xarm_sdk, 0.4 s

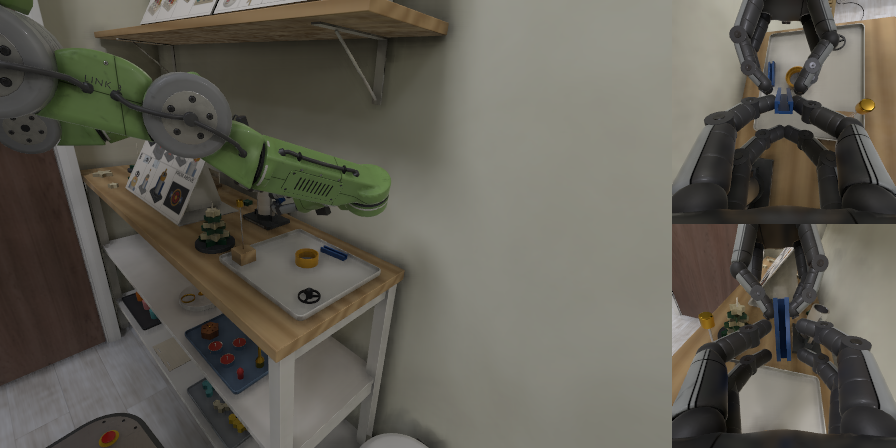R 522 -158 159, 7 96 -27, 97 0 26, 24, tips 18 -20 147, 18 20 147, -18 22 147, -18 -22 147. L 516 -108 170, 22 -65 -72, -96 -2 -28, 11, tips 18 13 146, 18 -14 146, -18 -4 146, -18 6 145. Base. Camera 19 -691 403, 74 54 -40, 61 -79 7
right.set_servo_cartesian([521.5, -157.9, 158.6, 136.4, -67.8, 131.4])
right.set_gripper_position(163)
right.move_thumb(18.4, -19.9, 146.6)
right.move_index(18.4, 20.3, 146.6)
right.move_middle(-18.4, 22.4, 146.7)
right.move_ring(-18.4, -22.3, 146.6)
left.set_servo_cartesian([515.7, -108.4, 169.9, -159.0, -39.1, -102.5])
left.set_gripper_position(72)
left.move_thumb(18.4, 12.7, 146.1)
left.move_index(18.4, -14.0, 146.2)
left.move_middle(-18.4, -4.2, 145.6)
left.move_ring(-18.4, 5.5, 145.3)
base.move(0.0, 0.0, 0.0)

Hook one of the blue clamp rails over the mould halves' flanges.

right.set_servo_cartesian([516.3, -154.4, 165.6, 148.2, -64.8, 120.3])
right.set_gripper_position(167)
right.move_thumb(18.4, -19.3, 146.6)
right.move_index(18.4, 21.2, 147.0)
right.move_middle(-18.4, 20.5, 146.5)
right.move_ring(-18.4, -20.4, 146.3)
left.set_servo_cartesian([524.7, -60.2, 186.1, -164.7, -33.5, -99.0])
left.set_gripper_position(0)
left.move_thumb(18.4, -9.5, 134.6)
left.move_index(18.4, 17.5, 128.7)
left.move_middle(-18.4, 24.7, 126.6)
left.move_ring(-18.4, -22.5, 127.3)
base.move(0.1, 0.0, 0.0)
